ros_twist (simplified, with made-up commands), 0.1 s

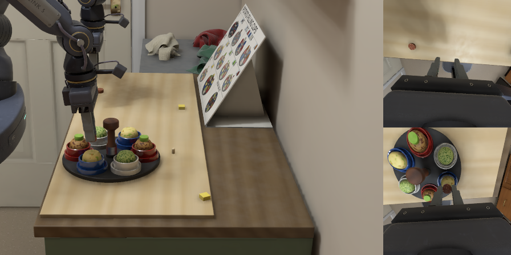R 386 -224 111, 12 0 -99, -1 -100 0, 22. L 356 195 122, 0 0 -100, -1 -100 0, 35. Base. Camera 532 -1518 682, 6 92 -39, 100 -5 3

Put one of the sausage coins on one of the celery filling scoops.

right_twist: {linear: {x: 0.000, y: 0.000, z: 0.000}, angular: {x: 0.00, y: 0.00, z: 0.00}}
right_gripper: {position: 0.020}
left_twist: {linear: {x: 0.006, y: 0.227, z: -0.028}, angular: {x: 0.00, y: 0.00, z: 0.00}}
left_gripper: {position: 0.035}
cmd_vel: {linear: {x: 0.000, y: 0.000}, angular: {z: 0.00}}
